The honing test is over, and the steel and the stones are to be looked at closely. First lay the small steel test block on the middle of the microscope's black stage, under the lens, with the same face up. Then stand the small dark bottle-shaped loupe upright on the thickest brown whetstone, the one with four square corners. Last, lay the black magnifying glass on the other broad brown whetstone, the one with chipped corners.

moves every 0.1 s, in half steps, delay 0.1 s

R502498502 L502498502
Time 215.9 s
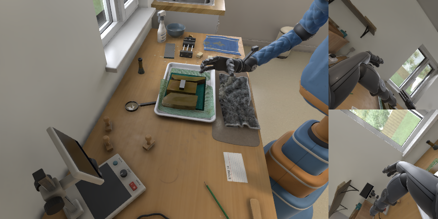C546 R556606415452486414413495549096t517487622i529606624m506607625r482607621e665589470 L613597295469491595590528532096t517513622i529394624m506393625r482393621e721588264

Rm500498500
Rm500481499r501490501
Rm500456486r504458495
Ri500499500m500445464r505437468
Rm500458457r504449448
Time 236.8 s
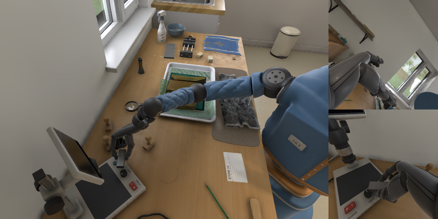C546 R462656344494580441403510522010t517528623i525564625m506545563r486542556e542643420 L623576281469491595590528532096t517513622i529394623m506393625r482393621e735603240

R484498472
R476500457 L506500499
R473500451
R475502449
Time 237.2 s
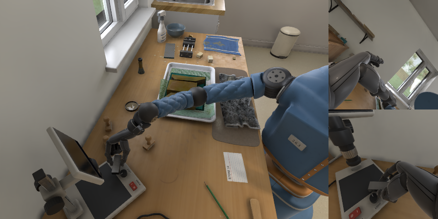C546 R457657335495581441403510522010t517528623i525564625m506545563r486542556e540641409 L623576281469491595590528532096t517513622i529394623m506393625r482393621e736603240

R476504453
R480508456
R483510460498502500500t505519495
R485510466
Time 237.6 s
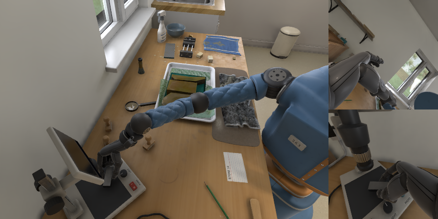C546 R452660325495580441403510523010t517528623i525564625m506545563r486542556e539637396 L623576281469491595590528532096t517513622i529394623m506393625r482393621e736602240

R488510471
R493512479
R496514486
R499514494
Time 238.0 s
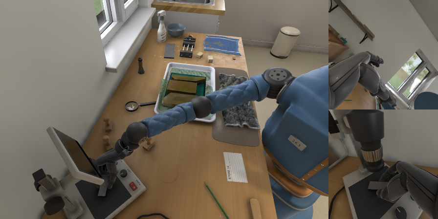C546 R450663320494580440403510523010t517528624i525564625m506545563r486542556e540635389 L623576281469491595590528532096t517513622i529394623m506393625r482393621e736602240

R502510498
R502504502
hold
hold
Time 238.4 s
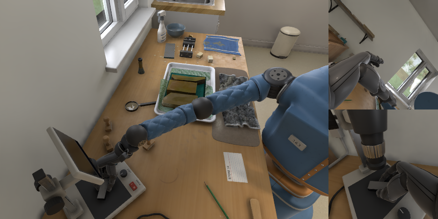C546 R449664319494580440403510523010t518528624i525564625m506545563r486542556e541635387 L624576281469491595590528532096t517513622i529394623m506393625r482393621e736602240

R502496502
hold
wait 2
R504498503t504517495i499484494
Rt501508498i499493498
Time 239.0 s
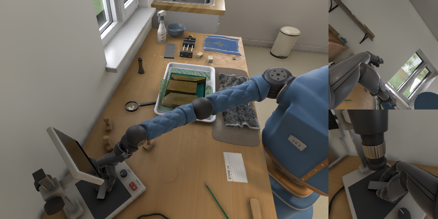C546 R449664319494580440403510523010t518528624i525564625m506545563r486542556e541634387 L623576281469491595590528532096t517513622i529394623m506393625r482393621e736602240

Rt500499500i500501500
Rt500499500
Rt500498500i500501500
Rt500498500i500502500
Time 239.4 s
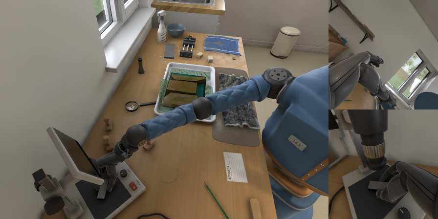C546 R449664319494580440403510523013t518526624i525566625m506545563r486542556e541635387 L624576281469491595590528532096t517513622i529394623m506393625r482393621e736602240

Rt500496500i500504500
Rt500494500i501505500m500499505r500499504
Rt499495500m500498507r500498506
Rt499496500m500499508r500498508
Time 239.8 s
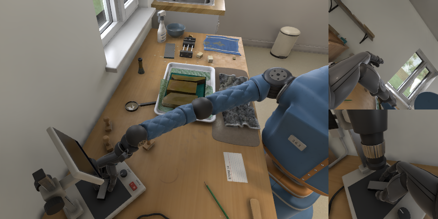C546 R449665319494580440403510523020t518521624i526571625m506544567r487541560e541635387 L623576281469491595590528532096t517513622i529394623m506393625r482393621e736602240

Rt499500500m500500506
Rm500500504r500500504
Rt500502500m500500503
hold
Rr500500501
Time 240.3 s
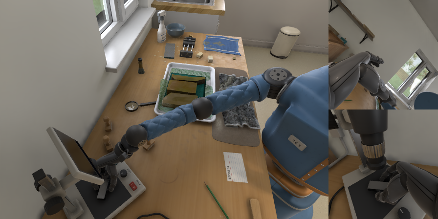C546 R449665319494580440403510523019t517522623i526571625m506543575r487540567e541635387 L624576281469491595590528532096t517513622i529394623m506393625r482393621e736602240

Rt499501500
hold
hold
Rt499501499
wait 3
R506486515t500499500i500502500
R510474529t500492500i501507500
R518466544
